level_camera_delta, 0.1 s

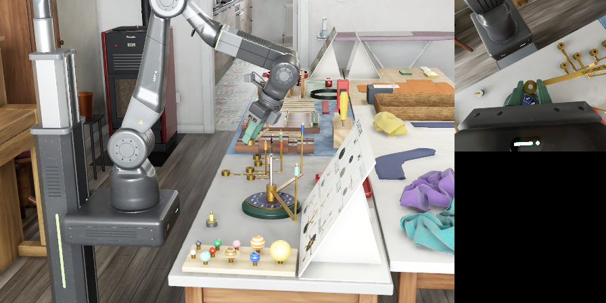R 52 474 1749, -43 87 26, 52 0 86, 27. Camera 1435, -1 28 96, 100 2 0

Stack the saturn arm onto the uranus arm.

R513493480500481500488
